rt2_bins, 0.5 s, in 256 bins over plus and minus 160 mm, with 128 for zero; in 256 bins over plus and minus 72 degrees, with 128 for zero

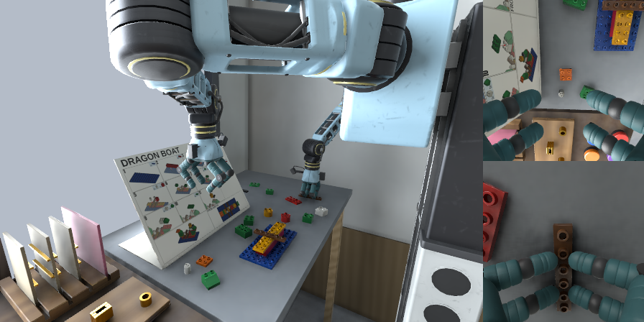R 289 -322 -4, 0 0 -100, 5 -100 0, 8, tips 19 -12 110, 19 12 110, -19 12 110, -19 -12 110. L 399 208 192, 0 0 -100, -100 -2 0, 38, tips 19 27 112, 19 -27 112, -19 -27 112, -19 27 112. Base. Camera 11 646 421, 52 -81 -26, -84 -54 0

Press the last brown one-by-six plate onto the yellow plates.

0 127 135 145 128 128 128 255 128 131 125 128 123 125 128 122 125 128 133 125 128 128 128 128 128 128 168 128 128 128 128 128 128 128 128 128 128 128 128 128 128 128
